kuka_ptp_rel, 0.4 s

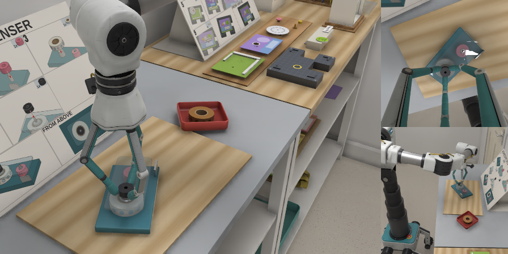R joints 81 7 -98 74 -97 79 24, 502 118 61, 0 0 -100, -71 -70 0, 21, tips 0 -16 198, 16 9 199, -14 10 199. Torso joints 423. Camera 73 537 592, 47 -68 -56, -81 -58 2

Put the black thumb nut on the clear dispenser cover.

PTP_REL {A1 -0.34, A2 0.14, A3 0.52, A4 -0.14, A5 -0.38, A6 0.54, A7 50.07}
GRIP(6.4)
